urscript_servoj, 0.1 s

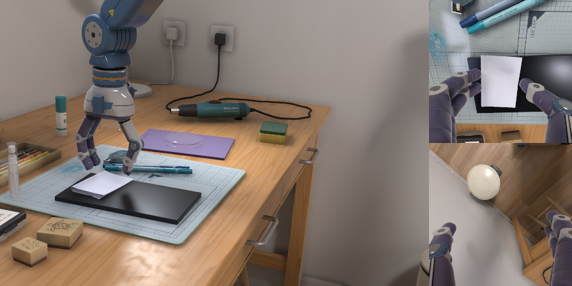R joints 121 24 66 -14 -53 -103, 627 -420 190, 0 1 -100, -1 100 1, 126, tips 0 -75 146, 12 74 147, -12 74 147. L joints 104 37 57 -11 -43 14, 560 541 55, 0 0 -100, -73 -68 0, 56, tips 0 37 146, 12 -36 147, -12 -36 148. Torso joints 762. Camera -349 775 403, 85 -42 -31, -42 -90 6
servoj([2.1166, 0.4260, 1.1537, -0.2520, -0.9185, -1.8044]) # right
rq_move(0) # right
set_thumb([0.000, -0.075, 0.146]) # right
set_index([0.012, 0.074, 0.147]) # right
set_middle([-0.012, 0.074, 0.147]) # right
servoj([1.8165, 0.6538, 1.0018, -0.1968, -0.7557, 0.2504]) # left
rq_move(143) # left
set_thumb([0.000, 0.037, 0.146]) # left
set_index([0.012, -0.036, 0.147]) # left
set_middle([-0.012, -0.036, 0.148]) # left
set_torso([0.762])

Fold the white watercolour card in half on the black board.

servoj([2.1174, 0.4266, 1.1549, -0.2525, -0.9171, -1.8044]) # right
servoj([1.9873, 0.7260, 1.1229, -0.3698, -0.7876, 0.3325]) # left
rq_move(7) # left
set_thumb([0.000, 0.074, 0.146]) # left
set_index([0.012, -0.075, 0.146]) # left
set_middle([-0.012, -0.075, 0.146]) # left
